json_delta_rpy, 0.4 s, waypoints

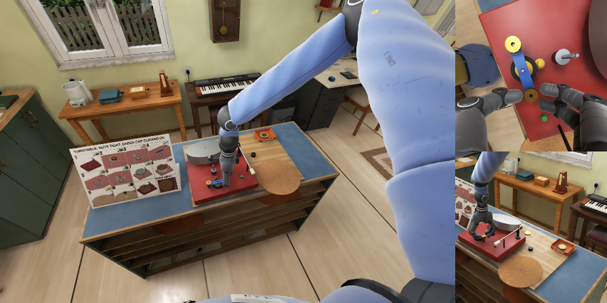R 662 -69 954, 1 4 -100, 98 -19 0, 28, tips 0 -26 159, 15 24 160, -15 24 161. Base. Head -7 46. Camera 138 -14 1688, 69 -8 -72, -12 -99 0

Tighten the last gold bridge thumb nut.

{"arm": {"position": {"x": 0.1, "y": -0.1, "z": -1.3}, "rotation": {"roll": 0.0, "pitch": 0.0, "yaw": -0.3}, "grip": 0.11, "thumb": {"thumb_x": 0.0, "thumb_y": 4.6, "thumb_z": 0.0}, "index": {"index_x": 0.0, "index_y": -5.0, "index_z": 0.0}, "middle": {"middle_x": 0.0, "middle_y": -6.0, "middle_z": 0.0}}, "base": {"forward": 0.1, "left": -0.1, "turn_left": 0.0}}
